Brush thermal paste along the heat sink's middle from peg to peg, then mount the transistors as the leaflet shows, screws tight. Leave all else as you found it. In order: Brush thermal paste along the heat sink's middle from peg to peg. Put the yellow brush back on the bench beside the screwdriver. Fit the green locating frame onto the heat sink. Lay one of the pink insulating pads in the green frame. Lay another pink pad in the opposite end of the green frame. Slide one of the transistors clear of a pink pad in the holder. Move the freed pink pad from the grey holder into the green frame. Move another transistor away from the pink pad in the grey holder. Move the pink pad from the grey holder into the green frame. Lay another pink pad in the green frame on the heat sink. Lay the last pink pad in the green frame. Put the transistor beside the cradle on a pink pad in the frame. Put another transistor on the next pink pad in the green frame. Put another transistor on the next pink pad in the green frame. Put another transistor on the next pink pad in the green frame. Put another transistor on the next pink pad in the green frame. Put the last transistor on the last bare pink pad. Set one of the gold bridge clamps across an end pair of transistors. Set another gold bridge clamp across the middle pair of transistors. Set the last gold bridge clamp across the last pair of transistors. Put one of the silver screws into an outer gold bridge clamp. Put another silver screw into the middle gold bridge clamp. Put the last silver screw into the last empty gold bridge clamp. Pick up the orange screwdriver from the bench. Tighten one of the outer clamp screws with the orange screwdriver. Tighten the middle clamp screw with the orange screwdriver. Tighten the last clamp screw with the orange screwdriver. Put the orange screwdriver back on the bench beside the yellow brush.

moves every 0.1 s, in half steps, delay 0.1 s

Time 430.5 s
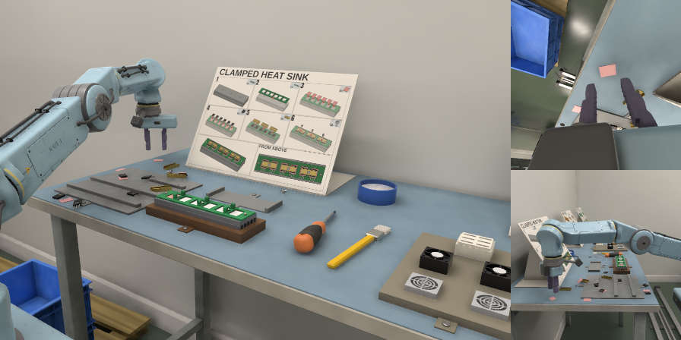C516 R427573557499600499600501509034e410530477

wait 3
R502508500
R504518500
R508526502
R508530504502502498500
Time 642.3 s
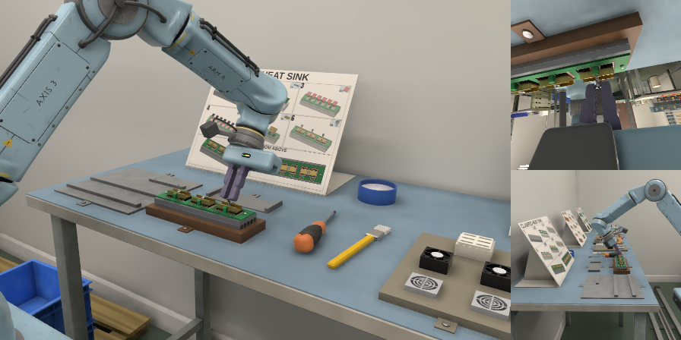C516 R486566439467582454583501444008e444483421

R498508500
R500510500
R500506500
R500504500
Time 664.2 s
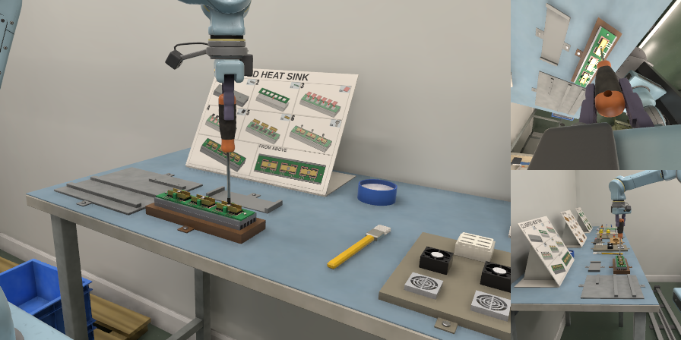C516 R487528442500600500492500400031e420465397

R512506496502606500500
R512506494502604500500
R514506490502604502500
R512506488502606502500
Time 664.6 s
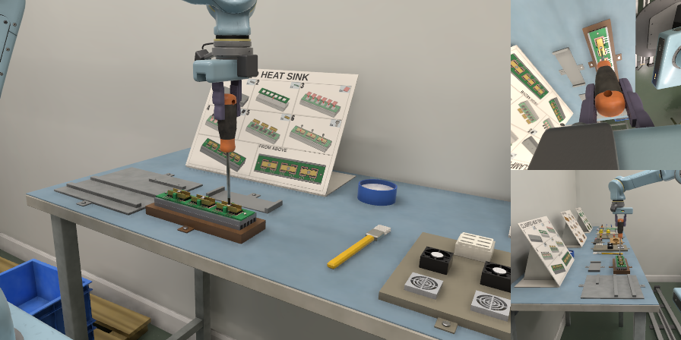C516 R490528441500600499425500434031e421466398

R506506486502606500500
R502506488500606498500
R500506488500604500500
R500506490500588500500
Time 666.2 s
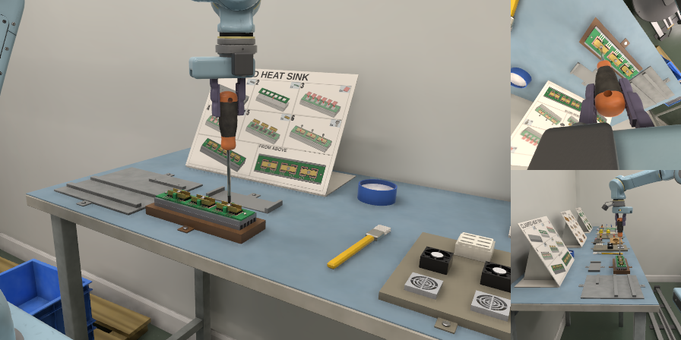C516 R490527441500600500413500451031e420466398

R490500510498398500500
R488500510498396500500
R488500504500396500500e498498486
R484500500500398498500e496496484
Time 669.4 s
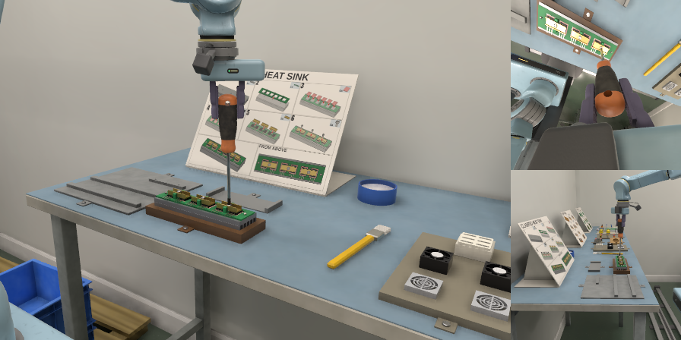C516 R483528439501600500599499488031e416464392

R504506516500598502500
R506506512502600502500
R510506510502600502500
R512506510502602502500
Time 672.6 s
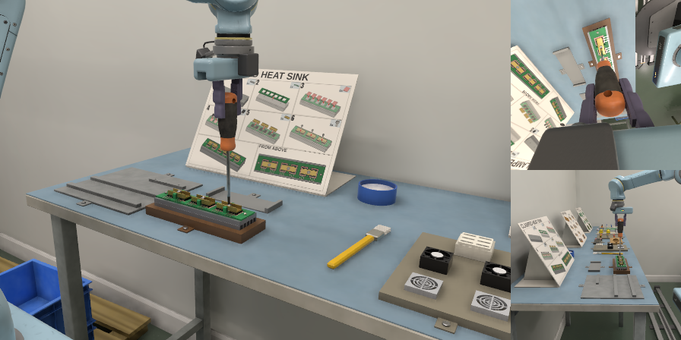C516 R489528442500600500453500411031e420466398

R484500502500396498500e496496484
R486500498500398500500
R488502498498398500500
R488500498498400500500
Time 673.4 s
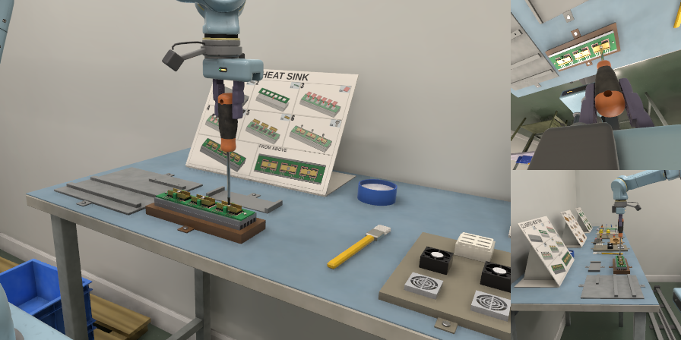C516 R484528440500600500587500450031e417464393

R498498486500406500500
R502500490498406500500
R500500488500406498500
R504500488500406500500
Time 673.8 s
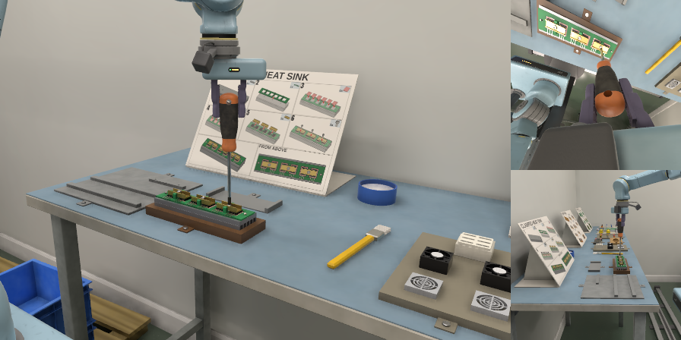C516 R483528438500600500598500519031e416464392

R508498488500406500500
R510500490500404500500
R506500490500404498500
R508500494500404498500
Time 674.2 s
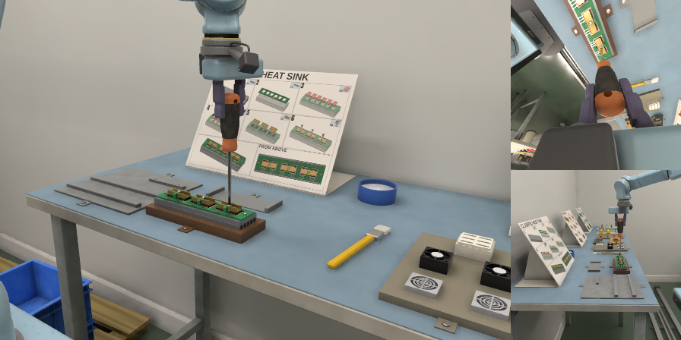C516 R485528435500600500561500579031e417464391

R512500498498404500500e518502490
R510504496500436500500e518504492
R504512496
R498510500500528500500
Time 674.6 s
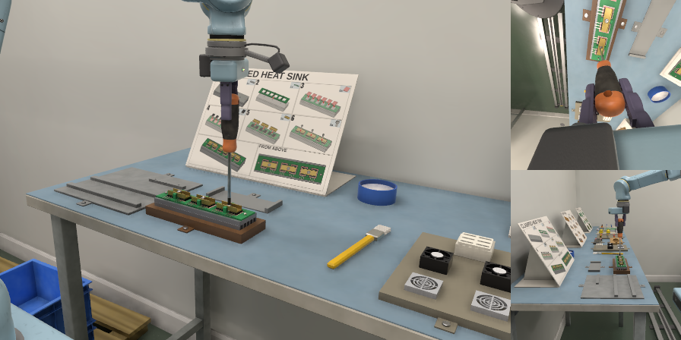C516 R486528434500600501519499598031e419465389

R490510506498572500500
R486510504500596500500
R486508506500598500500
R490508510500596502500
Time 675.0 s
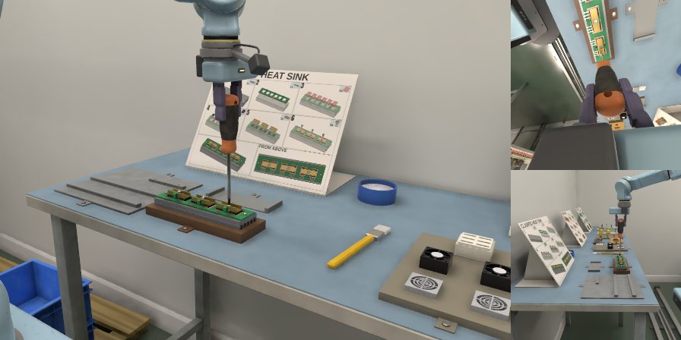C516 R484528436501600501572499569031e417464390

R492508512500596502500
R494508514500598502500
R498506514500598504500
R498508512502596502500
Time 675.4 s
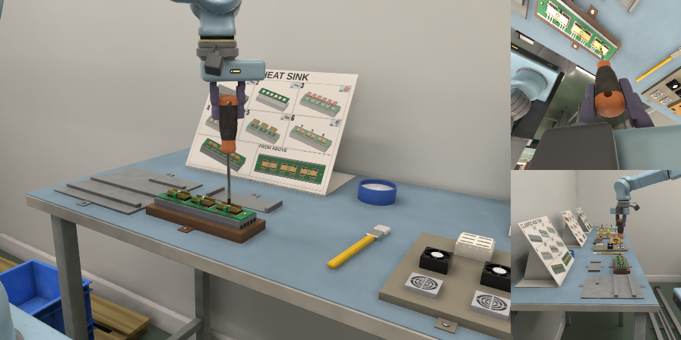C516 R483528438501600500600499505031e416464392

R502508514502598502500
R504508516500598502500
R506508516500600502500
R510508512502600502500
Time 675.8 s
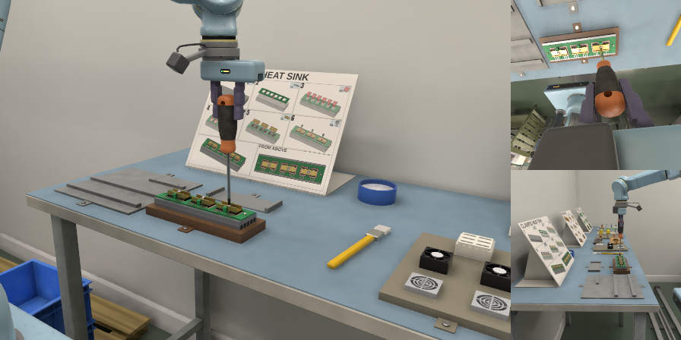C516 R484529441501600499578499437031e418465394

R512508512502602502500
R514508508502602502500
R512508504504602500500
R514508500504604500500
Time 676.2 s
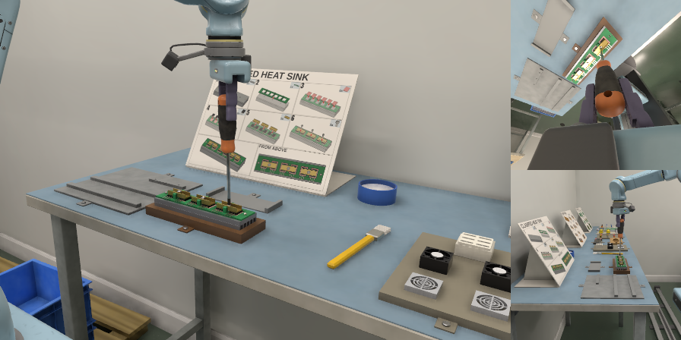C516 R486529442500600500513500401031e420465396

R514508500502604500500
R514508498502606500500
R514508496502604500500
R514508492502604500500
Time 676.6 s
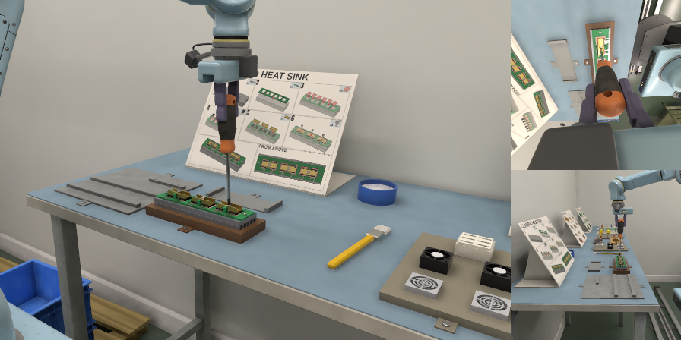C516 R489529442500600500440500420031e420466398

R512508490502604500500
R510508486502606500500
R508508488500606500500e500498498
R504508488500604500500
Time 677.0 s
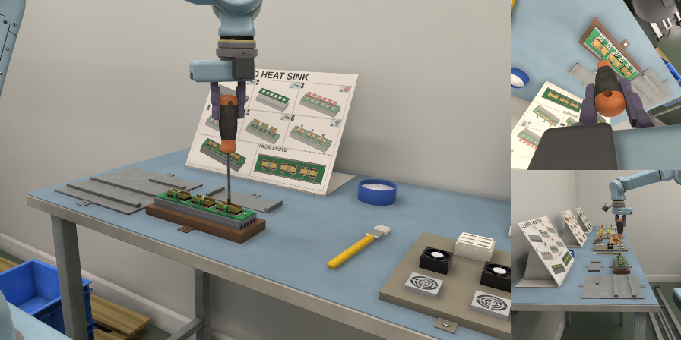C516 R491529439499600500401499485031e421466399

R502508486500604500500
R496508490500578498500
R498506494500538498500
hold
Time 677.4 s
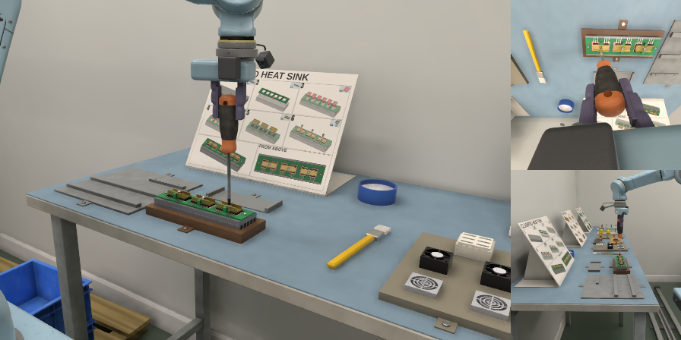C516 R490529437500600501407500538031e419465399

hold
hold
R500498502
R502492506498496500500
R500490510498460498500
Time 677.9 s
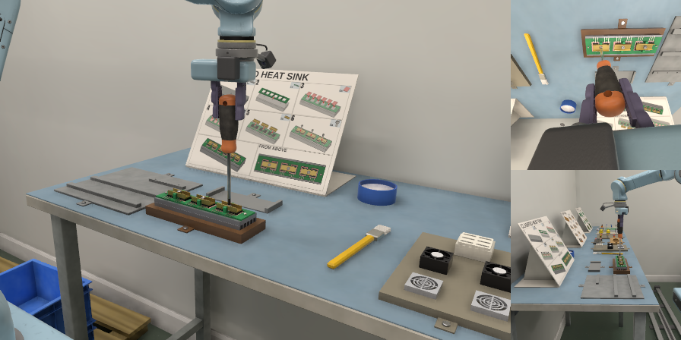C516 R491528437500600500408500538031e419466399

R500496512500418498500
R500500512500402500500
R498502514498398500500
R494502514498398500500
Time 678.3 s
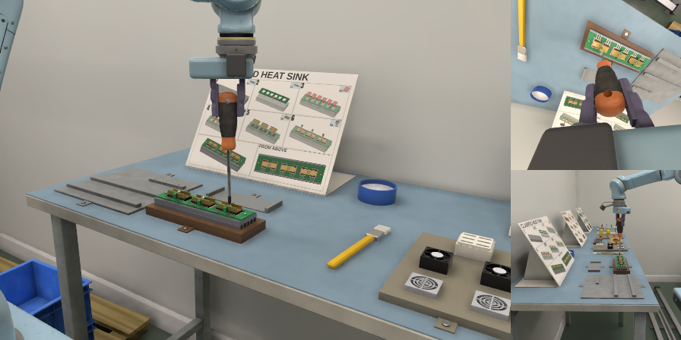C516 R491528440500600500402500480031e420466399

R492500508500398500500
R490500508500398500500
R488500506500396500500
R488500506498398500500
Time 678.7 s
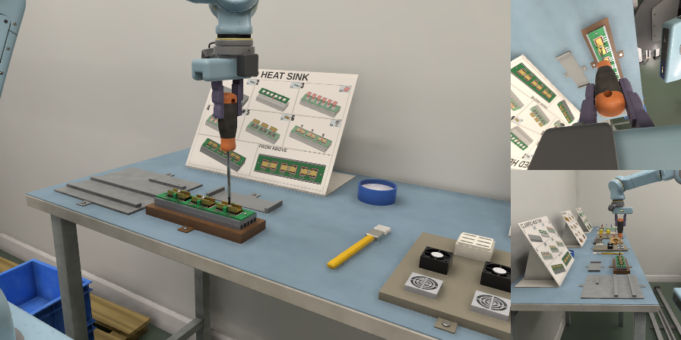C516 R489528442500600500445500417031e420466398

R486500502498398498500
R484500498500396498500
R486500494500398500500
R490500496498402500500
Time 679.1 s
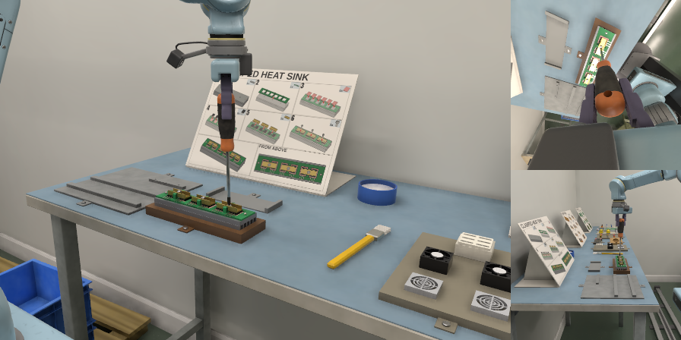C516 R486528442500600500520500402031e418465396

R490500496498402500500
R492500490500402500500
R494500488500402500500e494498482
R494500486500402498500
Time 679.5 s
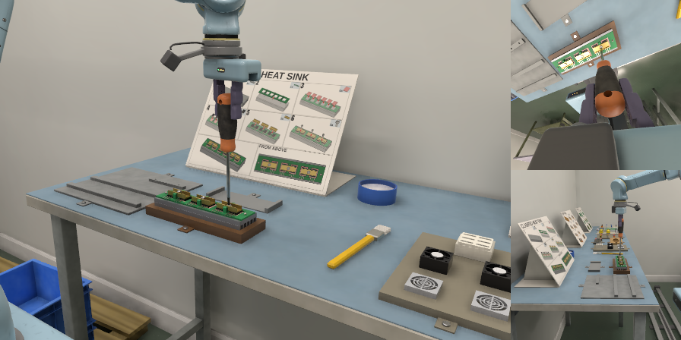C516 R484528440500600500581500441031e417464394

R496500486500404498500
R500500488500406500500
R504500490498406500500
R506498490498406500500
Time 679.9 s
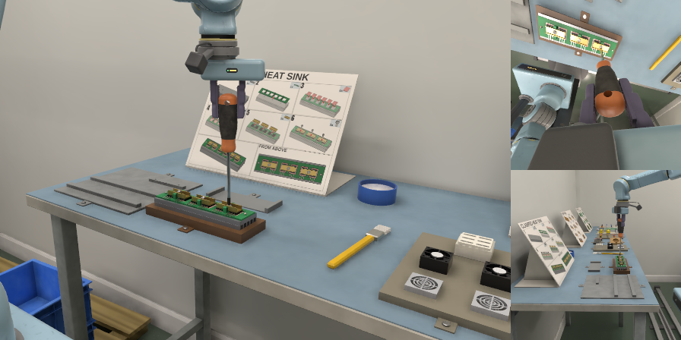C516 R483528438500600500599500510031e417464392

R504498488500406498500
R508500490500406500500
R510500492500406500500
R512500494500402500500
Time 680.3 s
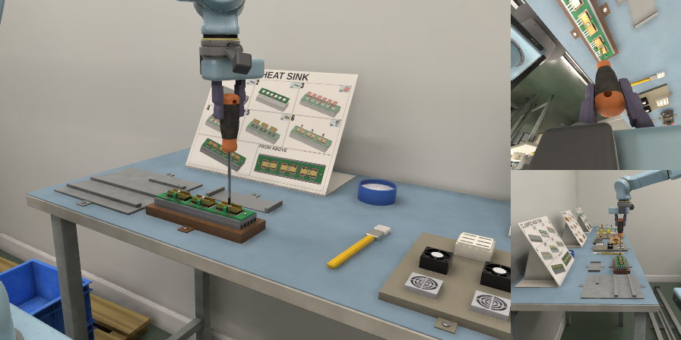C516 R485528436500600500569500573031e418464391

R512500494500406500500
R510506498500434500500
R504510500500476500500
R494510500500528498500
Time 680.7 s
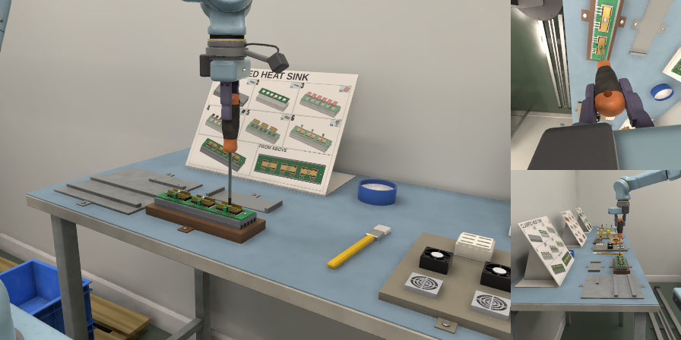C516 R487528435499600501519500598031e420465390

R486510502500574498500
R486510504500594500500
R490508506500598502500
R490508510500598502500
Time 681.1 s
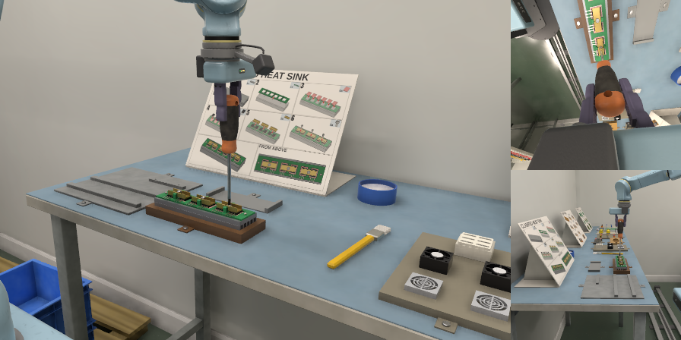C516 R485529435501600501566499575031e417464391

R492508514498596502500
R494508512500596502500
R496508514500596502500
R498508512502598502500
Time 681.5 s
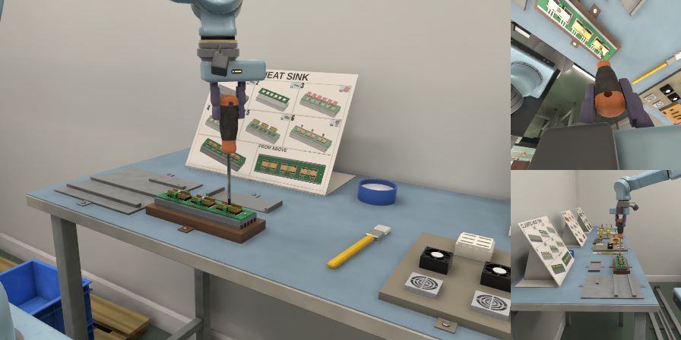C516 R483529438501600501599499513031e416464392

R504508514500596504500
R502508512502598502500
R506508516500600502500e514504506
R508508512502600502500
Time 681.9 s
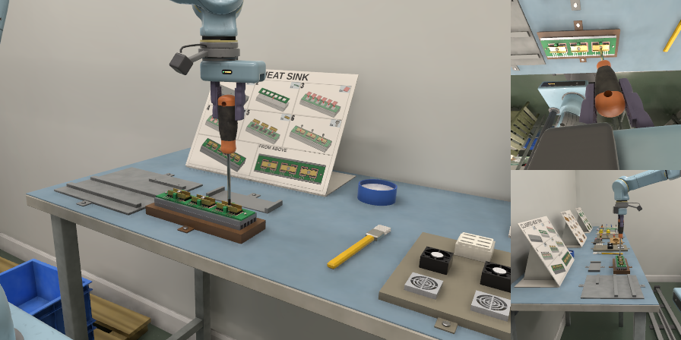C516 R483529440501600500583499444031e417464394

R512508512502602502500
R510508508502600500500
R516508506502602502500
R516508500504606502500
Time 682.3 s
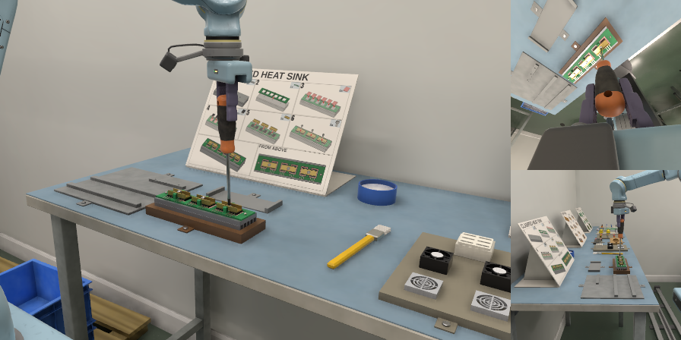C516 R486529442501600499523499403031e420465396

R514508502502606500500
R514508498502604500500
R514508496502606500500
R514508492502604500500
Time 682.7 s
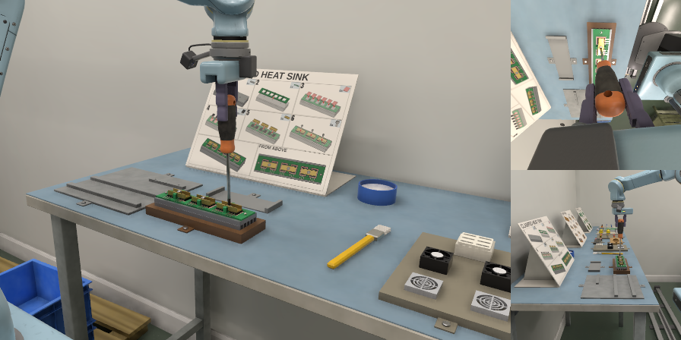C516 R489529442500600500447499415031e421466398

R512508490502604500500
R510508488502606500500
R508508488500606500500
R504508488500604500500
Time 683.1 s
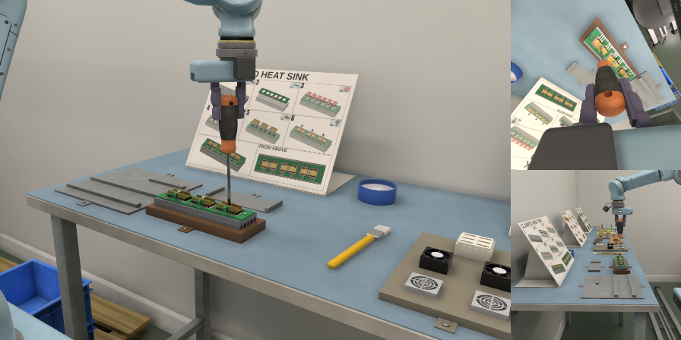C516 R491529440499600500403499476031e421466400

R498508486500606498500
R498508490500578498500
R500508496500536500500
R502508498
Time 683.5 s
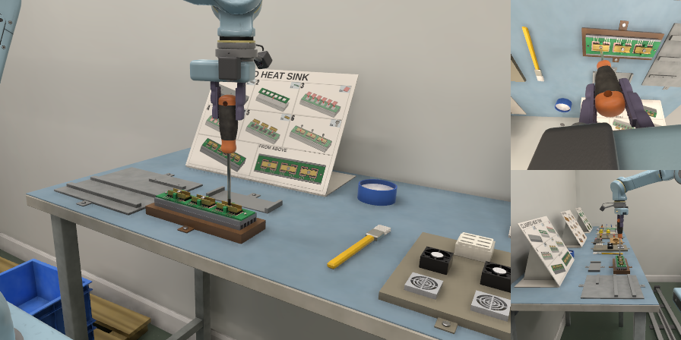C516 R491529438499600500407500538031e419466400

hold
hold
R500502500
R498494502500502498500
R500490504500476498500
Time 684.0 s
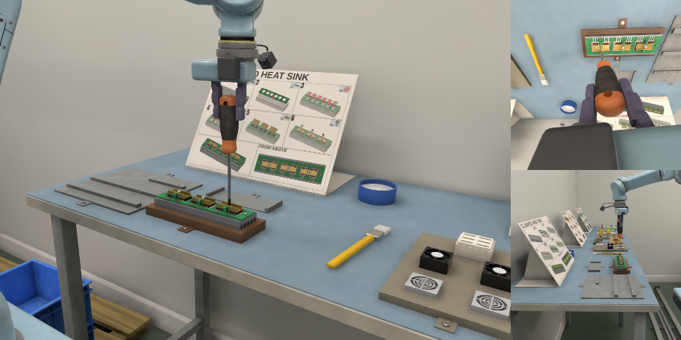C516 R491529437499600500408499539031e419466400

R500492510500434498500
R502500516498406500500
R498502516498398500500e512502494
R496502510500398500500
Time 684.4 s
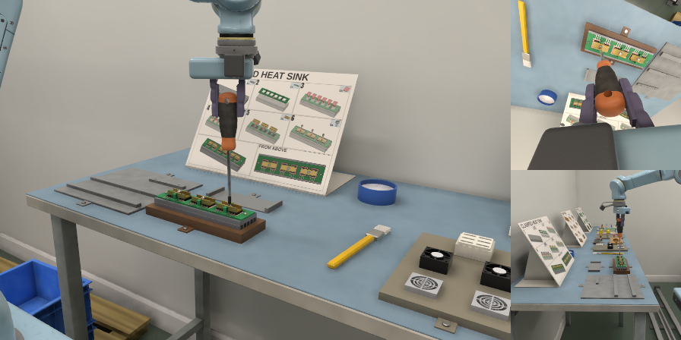C516 R491528440500600500401500488031e420466399

R492500508500398500500
R490502512498398500500
R490502510498398500500
R488500504500396500500
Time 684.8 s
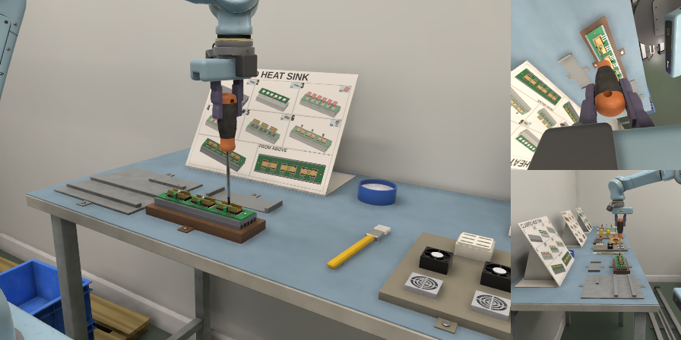C516 R489528442500600500437500422031e421466398

R486500502500396500500
R484498500500396498500
R486500496500398498500
R488500496498400500500
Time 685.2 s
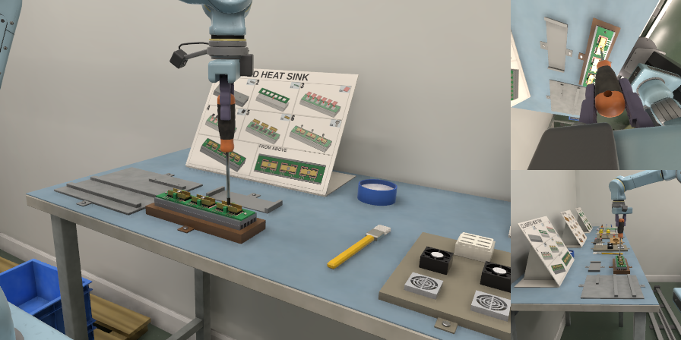C516 R486528442500600500511500401031e419465396

R490500494498402500500
R490500492500402500500
R492500488500402500500
R496500488500402500500
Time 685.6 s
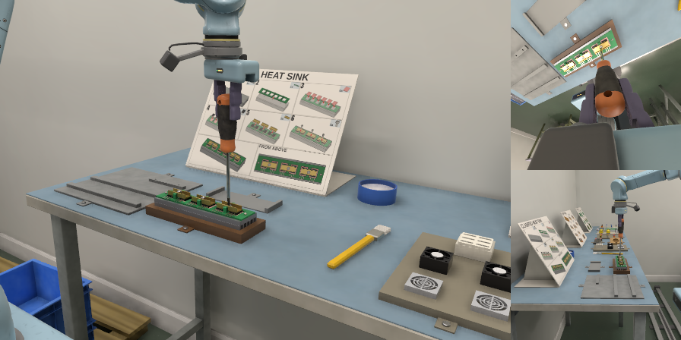C516 R484528441500600500576500435031e417464394

R498500486500404500500
R496500486500404498500
R500500488500406498500
R504500490498406500500
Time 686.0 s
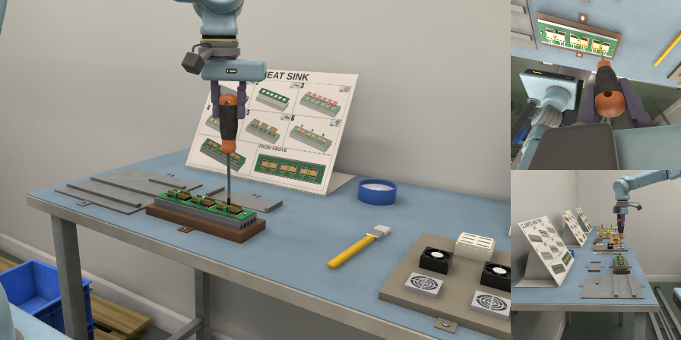C516 R483528438500600500600500502031e416464392

R506500490498408500500
R510500490500406500500
R508500490500406498500e510502488
R510500492500404498500
